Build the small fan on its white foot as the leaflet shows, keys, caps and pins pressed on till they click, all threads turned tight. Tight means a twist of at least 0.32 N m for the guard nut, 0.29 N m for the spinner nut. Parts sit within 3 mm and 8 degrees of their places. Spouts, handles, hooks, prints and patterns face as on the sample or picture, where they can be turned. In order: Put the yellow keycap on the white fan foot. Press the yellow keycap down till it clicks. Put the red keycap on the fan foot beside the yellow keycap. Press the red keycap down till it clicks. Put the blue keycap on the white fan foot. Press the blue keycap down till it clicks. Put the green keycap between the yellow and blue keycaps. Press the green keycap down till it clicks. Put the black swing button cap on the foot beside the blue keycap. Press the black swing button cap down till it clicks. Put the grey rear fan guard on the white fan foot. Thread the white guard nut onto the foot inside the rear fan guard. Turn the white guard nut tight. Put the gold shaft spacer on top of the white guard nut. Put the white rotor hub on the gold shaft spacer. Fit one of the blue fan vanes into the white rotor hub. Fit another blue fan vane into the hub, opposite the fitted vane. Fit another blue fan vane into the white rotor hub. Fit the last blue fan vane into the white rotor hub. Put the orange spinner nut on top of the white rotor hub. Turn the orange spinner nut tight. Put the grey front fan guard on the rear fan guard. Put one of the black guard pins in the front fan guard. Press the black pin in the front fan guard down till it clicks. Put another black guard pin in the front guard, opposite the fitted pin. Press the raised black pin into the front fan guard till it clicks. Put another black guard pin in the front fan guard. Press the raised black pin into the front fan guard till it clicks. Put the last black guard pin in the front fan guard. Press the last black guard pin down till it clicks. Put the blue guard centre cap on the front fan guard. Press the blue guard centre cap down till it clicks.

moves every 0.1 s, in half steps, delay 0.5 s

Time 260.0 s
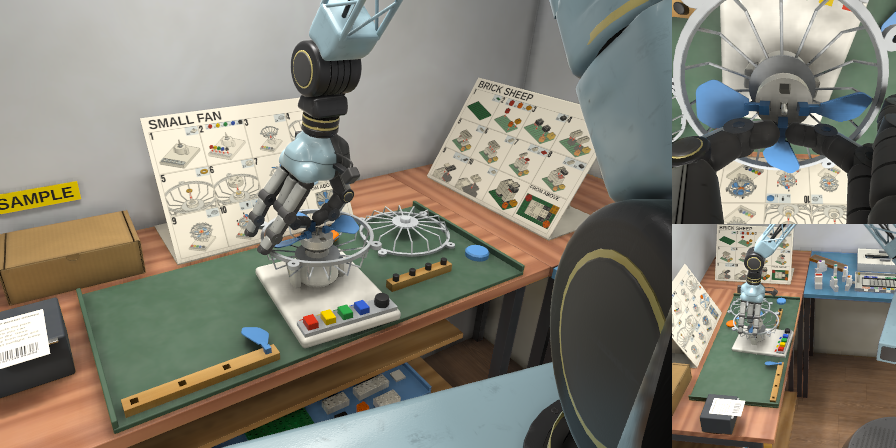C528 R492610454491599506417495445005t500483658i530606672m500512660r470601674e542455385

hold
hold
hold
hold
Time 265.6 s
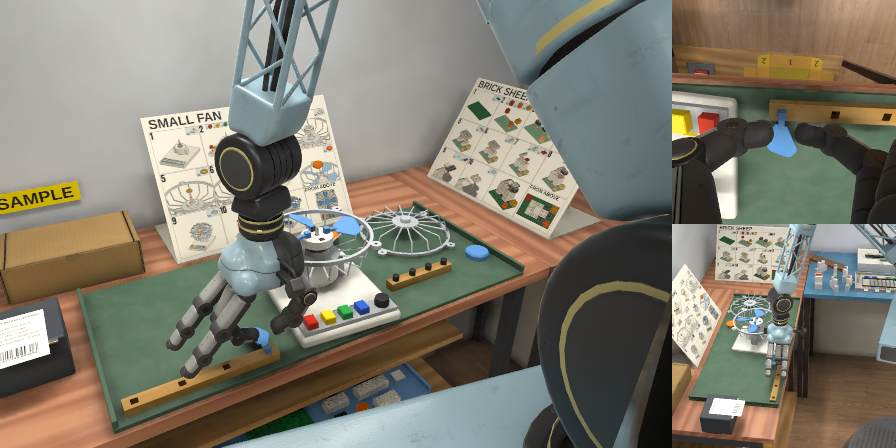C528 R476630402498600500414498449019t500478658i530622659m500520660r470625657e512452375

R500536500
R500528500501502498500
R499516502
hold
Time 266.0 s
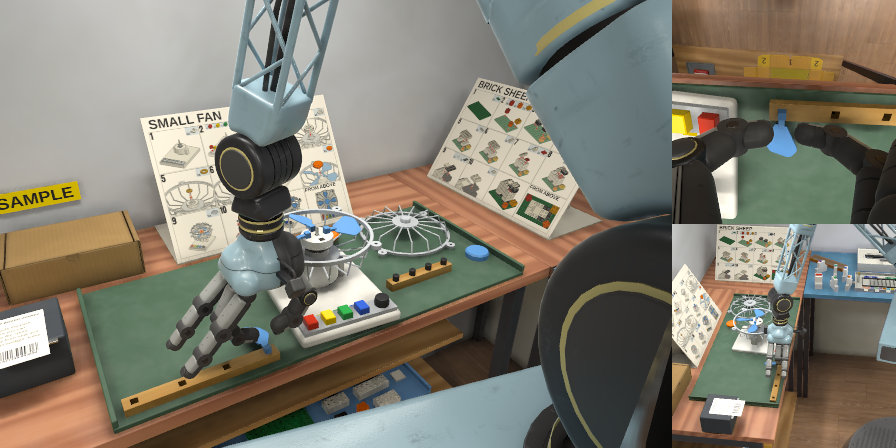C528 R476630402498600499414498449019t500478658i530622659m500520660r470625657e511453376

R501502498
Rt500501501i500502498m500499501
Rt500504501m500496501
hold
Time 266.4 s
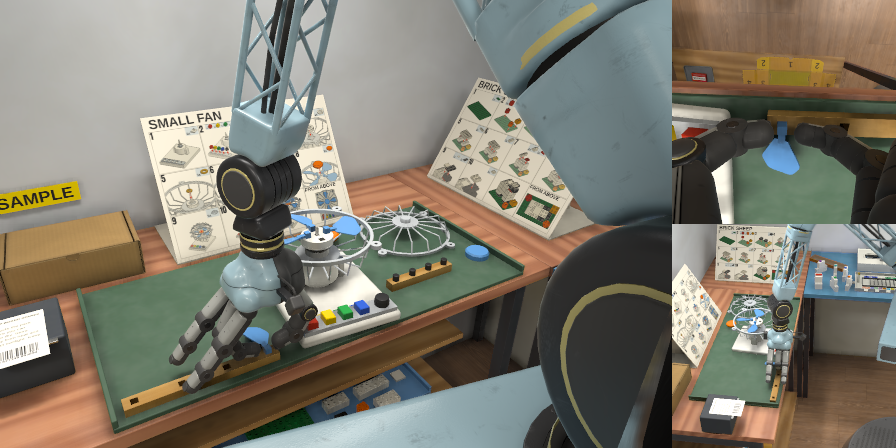C528 R477637402499600499413498450019t500478658i530622659m500520660r470625657e508458379

Rt500504500m500495500
Rt500504500m500495500
Rm500495500
Rt500503500m500495500
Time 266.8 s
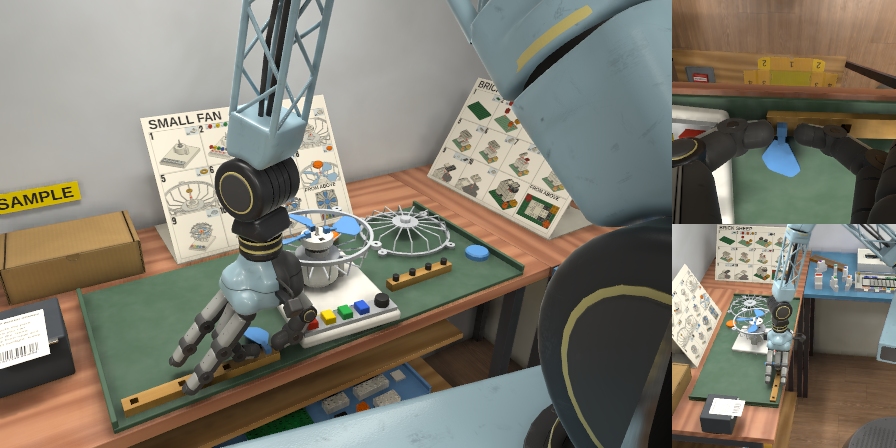C528 R476637402499600499413499451018t500479658i530622659m500520660r470625657e506458379

Rt500499500m500499500
Rt500500499i500502498m500497498r500497502
Rt500501498i500497502m500496497r500493506
Rt500502499i500494504r500493506
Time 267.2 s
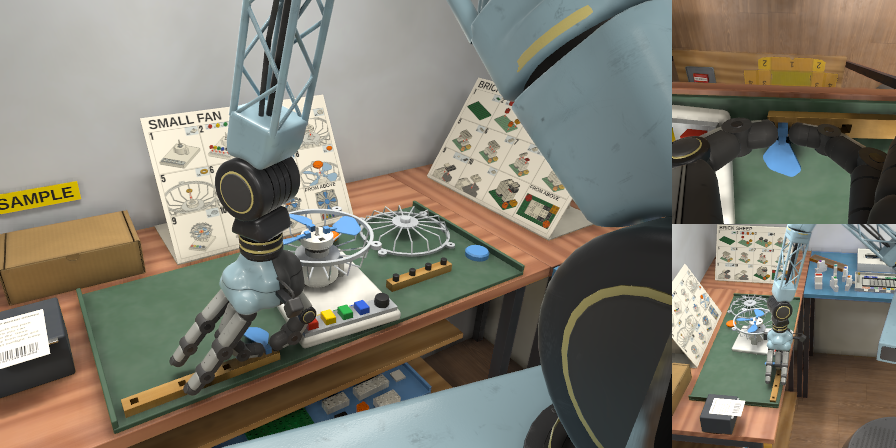C528 R477637402499600499413499451008t500482658i530621660m500514660r470625657e506458379

Ri500494504m500496499r500492506
R500502500i500497502r500492506
Rr500492506
Rt500503500i500502498r500492505
R500500500r500492505
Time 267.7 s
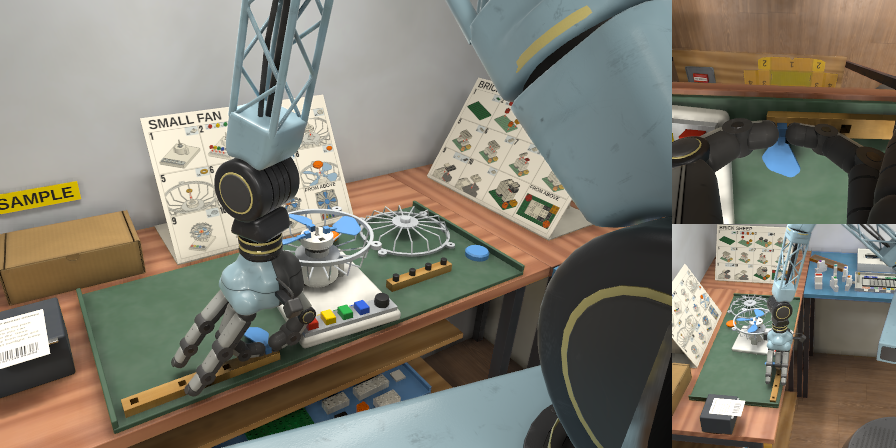C528 R476637402499600499413499451006t500483657i530617663m500512659r470621660e506458379

R500494500r500493504
R500486500t500503499m500496498r500493504
R500468500
R500450500
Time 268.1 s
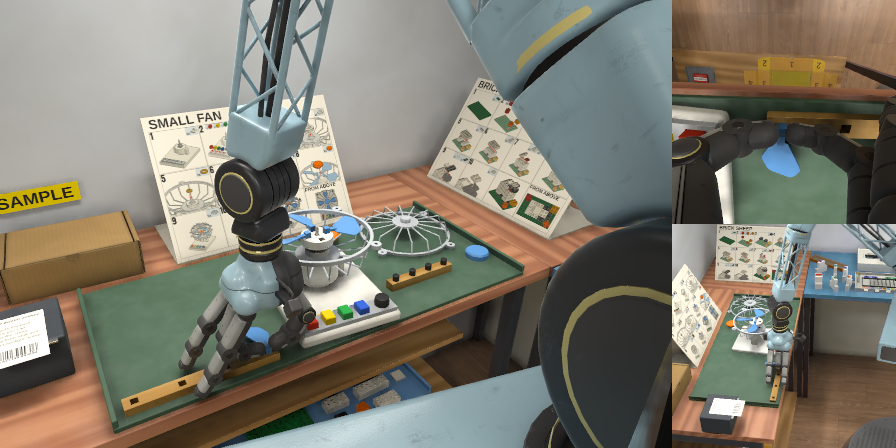C528 R476637402499600499413499451005t500483657i530608670m500511659r470611667e506458379

R500428500
R501414498
R502402499500504500500
R504402501500514500500
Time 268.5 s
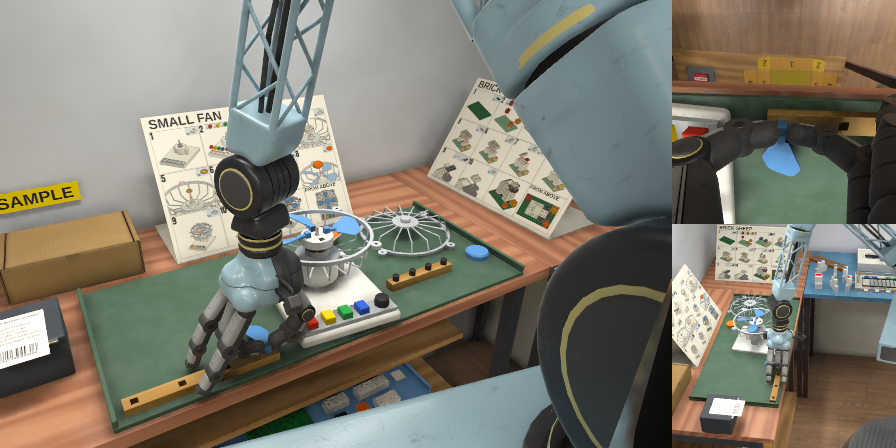C528 R476636402499600499413499451005t500483658i530605672m500512660r470602673e507457378

R505420510499536502500
R509442519499560502500e509468457
R512464529500572500500e491482468
R513474533500574500500e486490477
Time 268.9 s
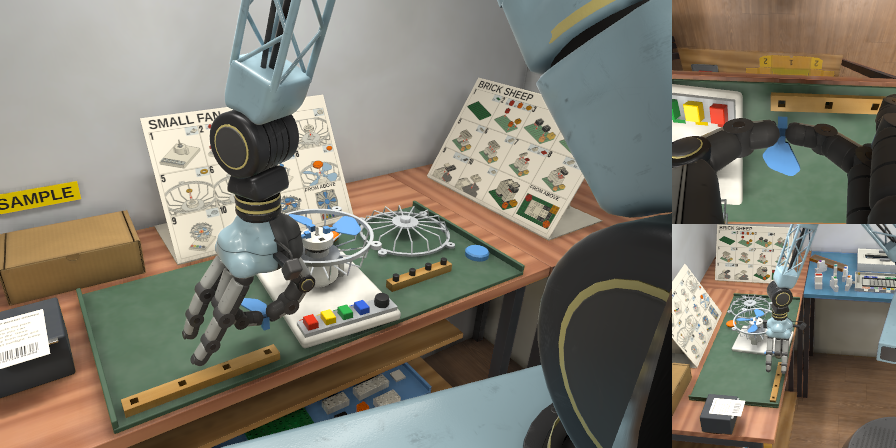C528 R476620402499600499413499451005t500483658i530605672m500512660r470601674e515448371

R518484537500574500500
R519488539500574500500
R517492539500572500500
R517494539502572501500
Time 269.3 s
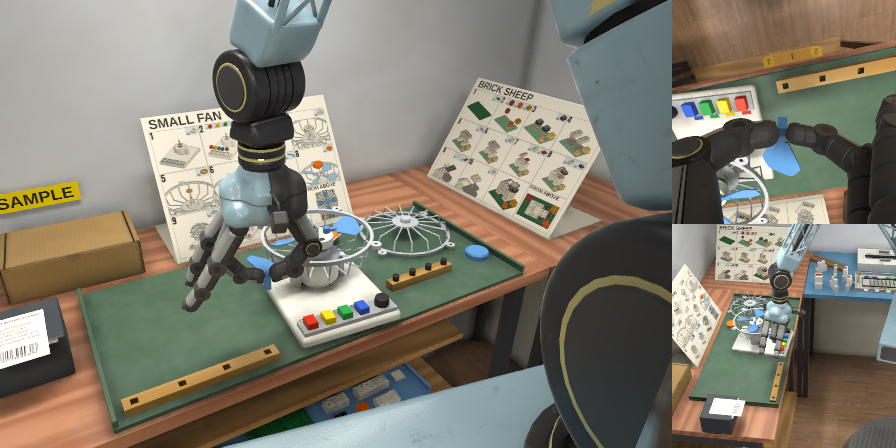C528 R478605405498600500402498480005t500483658i530605672m500512660r470601674e521438360

R519496539502574499500
R520498537501574498500
R517500539501572498500
R519502541502572499500
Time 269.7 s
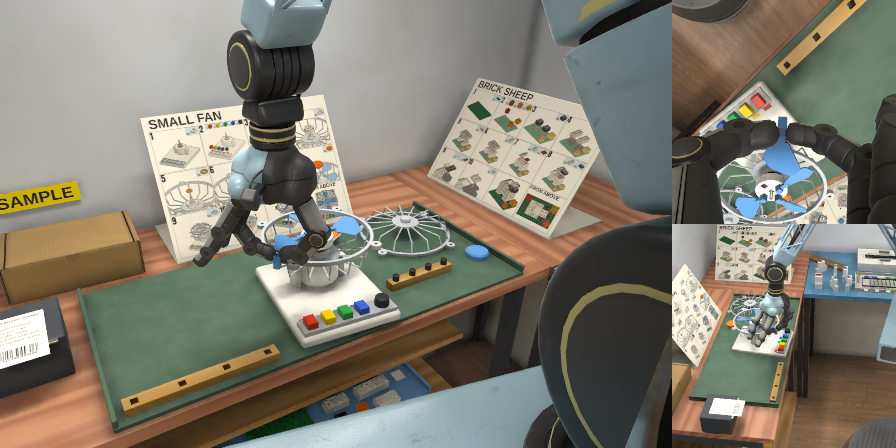C528 R481602413499600501405499532005t500483658i530605672m500512660r470601674e519436357

R519500541502574499500
R517500539500574500500
R517500539500572500500
R521500540501572498500
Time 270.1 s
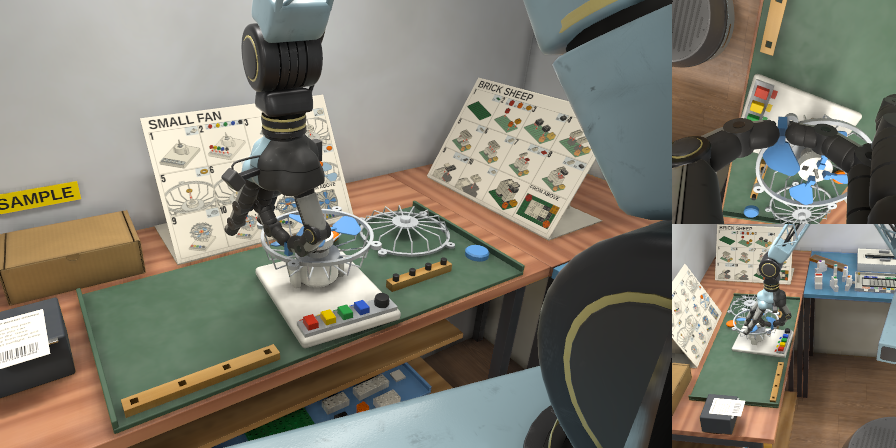C528 R485601421501600502435499576005t500483658i530605672m500512660r470601674e514437357

R519498541501572498500
R519500539501572498500
R519502541500574500500
R519504539500572500500
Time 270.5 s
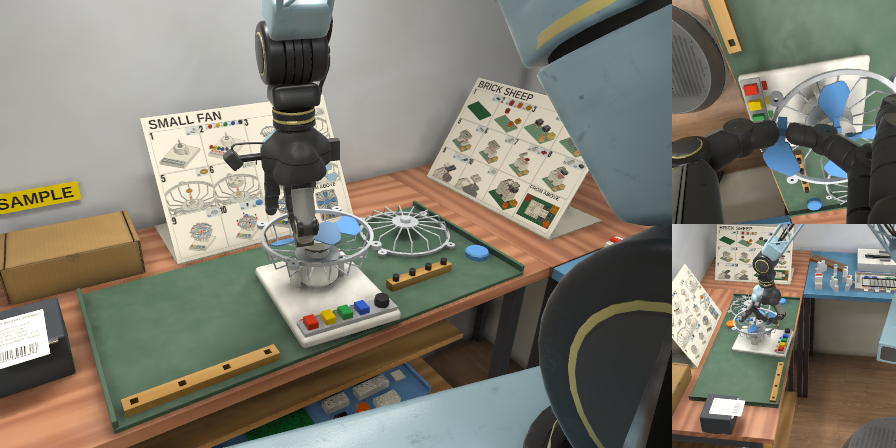C528 R489601429502600501483499599005t500483658i530605672m500512660r470601674e508440358

R516506538500568500500
R515510534501562498500
R513516527501550498500
R511524520500538500500
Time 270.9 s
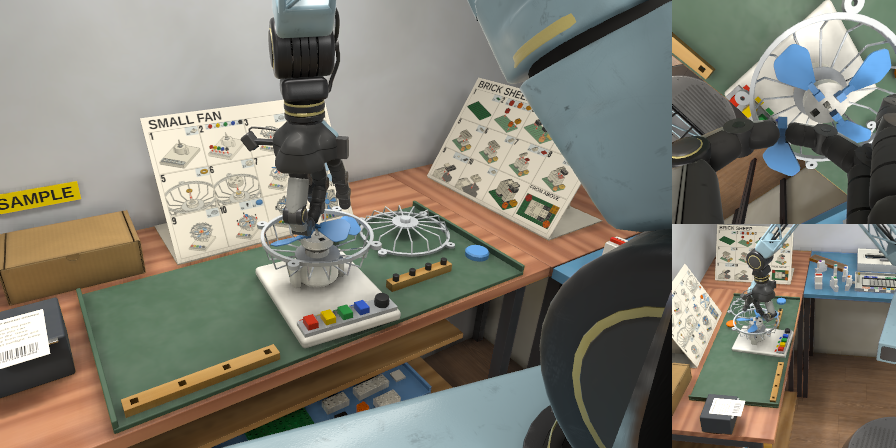C528 R493601437504600500535499594005t500483658i530605672m500512660r470601674e503444360

R507522512500522500500e483522516
R505518506500510500500
hold
R501504498
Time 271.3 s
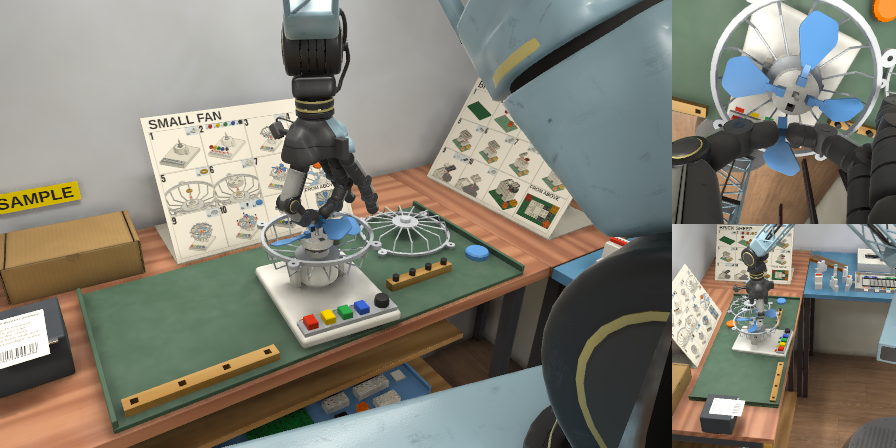C528 R496603445504600498574499567005t500483658i530605672m500512660r470601674e497450364

hold
R500500500500502500500
hold
R500500500
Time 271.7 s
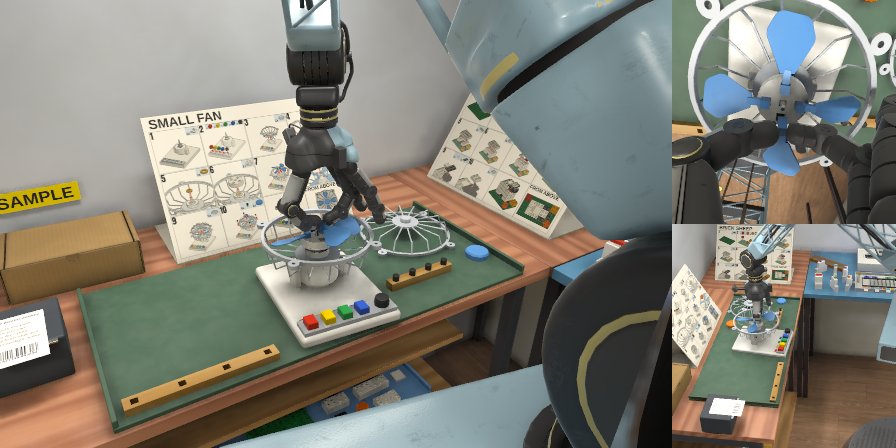C528 R497607447504600497583499555005t500483658i530605672m500512660r470601674e494454367

hold
R497504497499510496500
R497508495498520493500
R497510497497516495500
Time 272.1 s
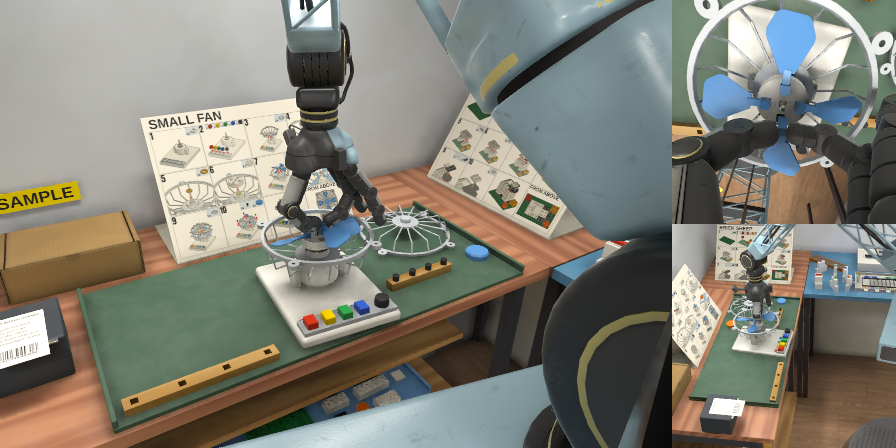C528 R498607447504600497584499555005t500483658i530605672m500512660r470601674e494454368

R498508499
R502506499500502500500
R503504497
R501504496
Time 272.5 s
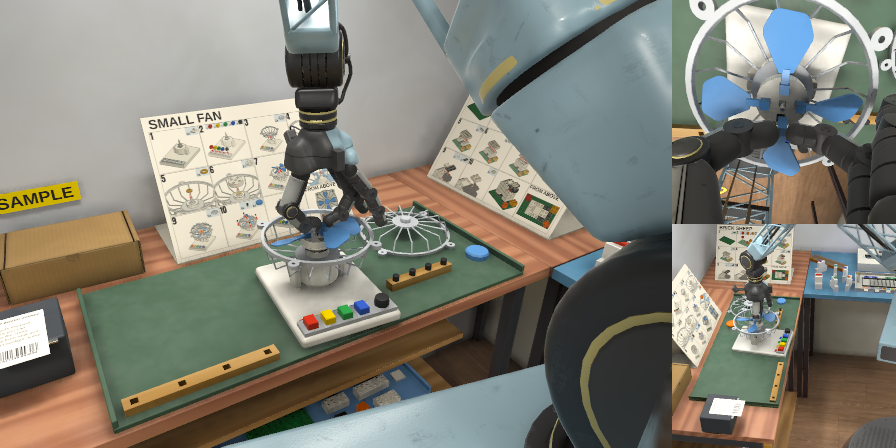C528 R497608447505600496586497551005t500483658i530605672m500512660r470601674e493455367

R502504499
R500504500
R500504500
hold
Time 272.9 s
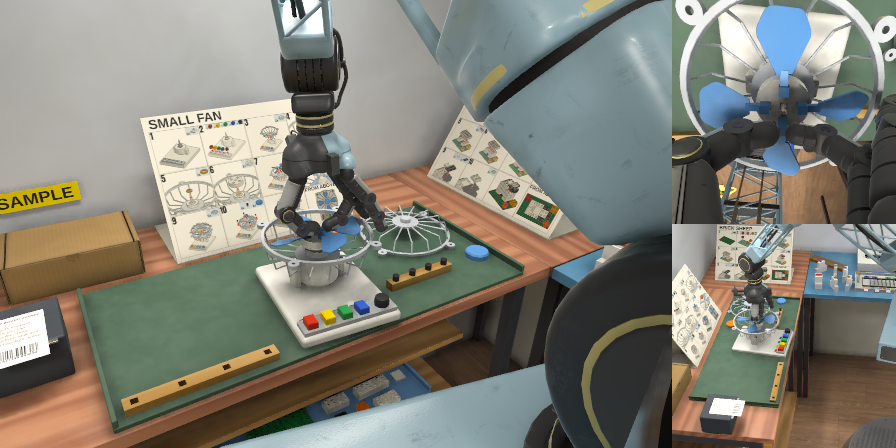C528 R497609446507600495589496546005t500483658i530605672m500512660r470601674e490457368

R500502500
hold
hold
R501502502
